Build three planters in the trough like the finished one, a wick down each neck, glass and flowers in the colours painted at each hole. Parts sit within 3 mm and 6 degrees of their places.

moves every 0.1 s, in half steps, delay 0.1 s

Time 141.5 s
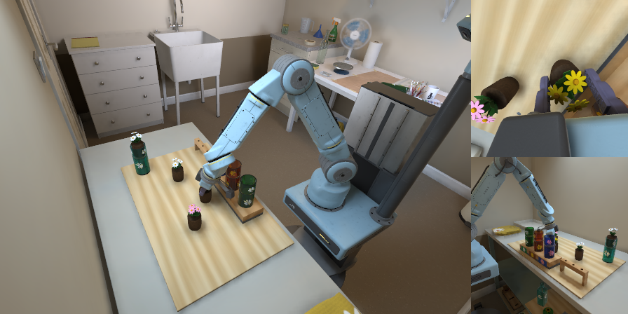C538 R481671412469594510531500595046e546562429

hold
R500484500
R500464500
R502436502500498500500e536476526
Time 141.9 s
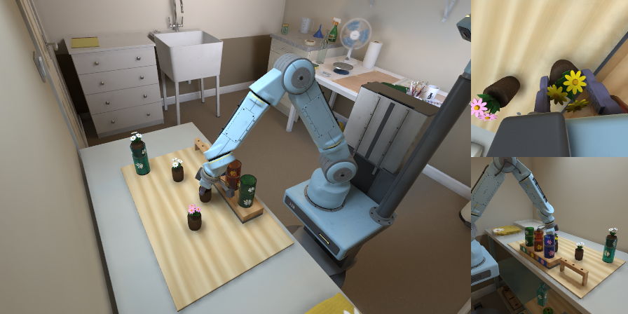C538 R481669412469594510531500595046e547562429

R504414502500496500500e550468531
R512400505500494500500
R520398507500494500500
R527400510500494500500
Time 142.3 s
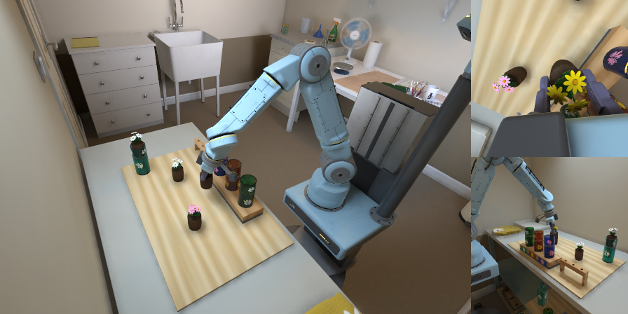C538 R483650413468594509528500596046e557555434

R535402514500494500500
R545410519500492500500
R556416522500492500500
R568436528500494500500
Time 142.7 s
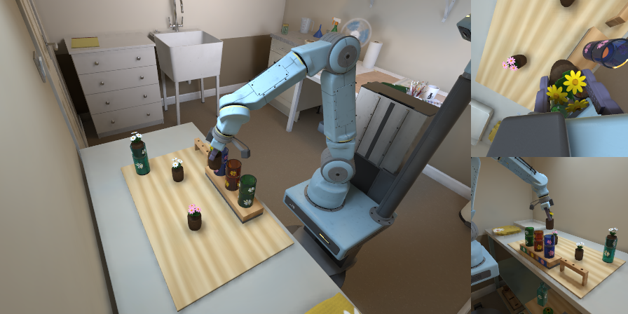C538 R491629417467594508523500597046e576547435

R574460529500494500500
R562502524500494500500
R539536516
R517542509
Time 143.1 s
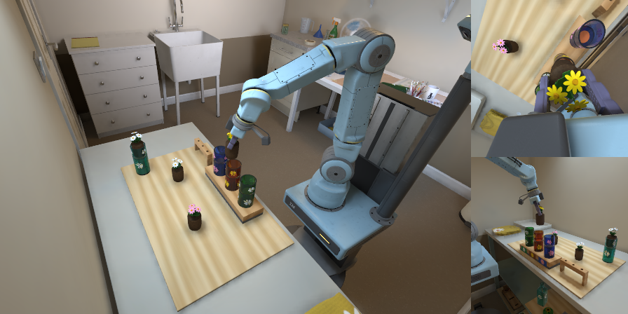C538 R505625422467594506519500598046e595543431

R506528504
R502514500500498500500
hold
hold
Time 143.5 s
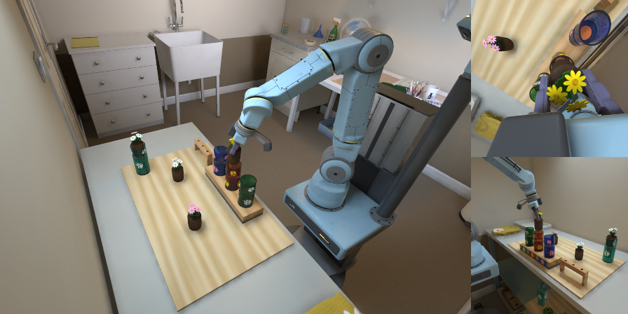C538 R507630423467594506518500598046e594543431

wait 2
R500518500
R500536500
R500550500502500500500
R502554500
